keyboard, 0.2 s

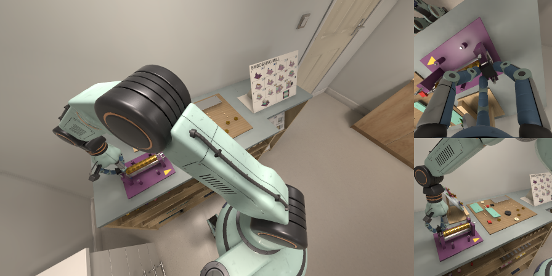R -375 568 235, 1 100 -5, -89 3 46, 22, tips 0 -13 147, 26 14 149, -11 7 148. Base. Camera 691, 0 82 57, 100 0 0

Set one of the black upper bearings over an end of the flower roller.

> f1 x15
